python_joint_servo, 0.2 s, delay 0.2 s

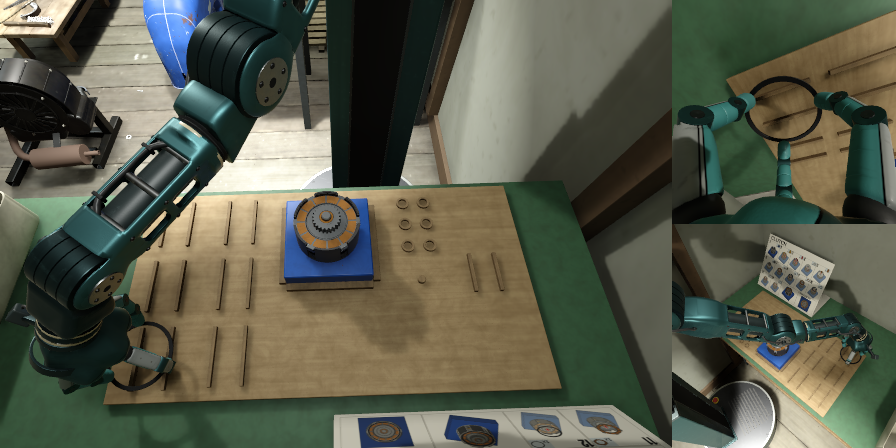R joints 20 48 37 -12 -48 -161, 638 -222 885, -1 1 -100, -83 56 1, 79, tips 0 -46 152, 42 24 152, -43 25 153. Torso joints 740. Base. Camera 645 93 1450, -45 -12 -89, -24 97 -1
arm.servo_j([0.352, 0.838, 0.654, -0.208, -0.833, -2.812])
arm.gripper.move(0.079)
arm.move_thumb(0.000, -0.046, 0.152)
arm.move_index(0.042, 0.024, 0.152)
arm.move_middle(-0.043, 0.025, 0.153)
torso.move(0.740)
base.move(0.000, 0.000, 0.000)

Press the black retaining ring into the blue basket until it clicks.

arm.servo_j([0.352, 0.835, 0.676, -0.204, -0.852, -2.818])
arm.gripper.move(0.065)
arm.move_thumb(0.000, -0.032, 0.149)
arm.move_index(0.021, 0.012, 0.147)
arm.move_middle(-0.021, 0.012, 0.148)
torso.move(0.774)
